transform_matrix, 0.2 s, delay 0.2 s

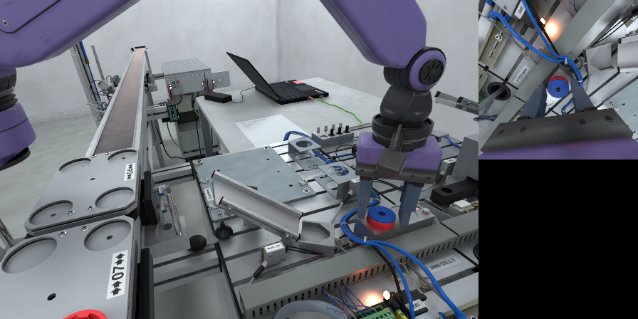R 601 -67 57, 0 0 -100, -78 62 0, 48. Camera 311 -328 348, 22 85 -48, 95 -29 -8
matrix: -0.620 -0.784 0.001 0.601 -0.784 0.620 0.001 -0.067 -0.001 0.000 -1.000 0.057; gripper: 0.048

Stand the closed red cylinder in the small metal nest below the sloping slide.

matrix: -0.620 -0.784 0.000 0.600 -0.784 0.620 0.001 -0.067 -0.001 0.000 -1.000 0.057; gripper: 0.033
